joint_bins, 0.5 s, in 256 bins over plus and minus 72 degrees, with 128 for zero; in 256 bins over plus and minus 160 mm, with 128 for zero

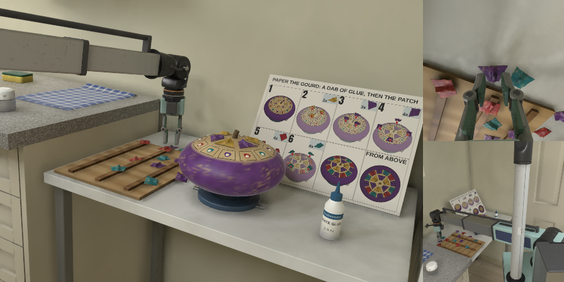R joints -54 84 233 230 0 -83 -35, 595 737 831, 0 0 -100, 100 -3 0, 24. Torso joints 673. Base. Camera 683 -514 1215, 3 96 -29, 100 -1 8

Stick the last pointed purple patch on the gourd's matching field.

128 127 128 128 128 129 128 64 128 128 128 128
